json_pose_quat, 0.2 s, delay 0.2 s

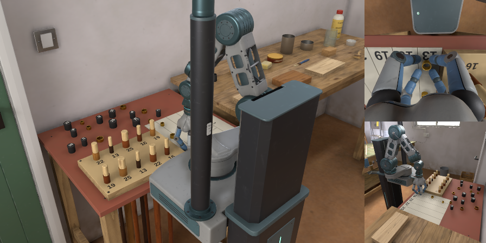R 282 -104 23, 0 0 -100, 72 69 0, 35, tips 0 -27 157, 27 0 158, 0 27 158, -27 0 158. Base. Camera -580 645 827, 66 -54 -51, -64 -77 -2
{"arm": {"position": [0.282, -0.104, 0.023], "rotation": [0.001, -0.392, -0.920, 0.001], "gripper": 0.035, "thumb": [0.000, -0.027, 0.157], "index": [0.027, 0.000, 0.158], "middle": [0.000, 0.027, 0.158], "ring": [-0.027, 0.000, 0.158]}, "base": [0.000, 0.000, 0.000]}

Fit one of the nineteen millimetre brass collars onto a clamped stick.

{"arm": {"position": [0.283, -0.104, 0.020], "gripper": 0.023, "thumb": [0.000, -0.021, 0.157], "index": [0.020, 0.000, 0.158], "middle": [0.000, 0.019, 0.158], "ring": [-0.019, 0.000, 0.158]}}
